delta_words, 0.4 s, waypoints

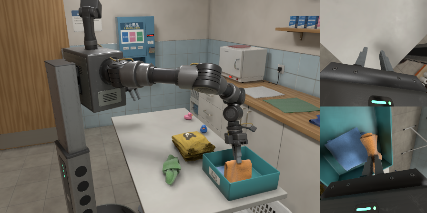R 331 605 963, 7 93 -37, 29 -37 -88, 8. L -180 553 1717, 39 87 -30, -62 1 -78, 35. Base. Camera 1533, -1 34 94, 100 2 0

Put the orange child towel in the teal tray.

R left 15 down 16 away 54 tipaway 1 tipright 1 close 3 L right 0 B500500500
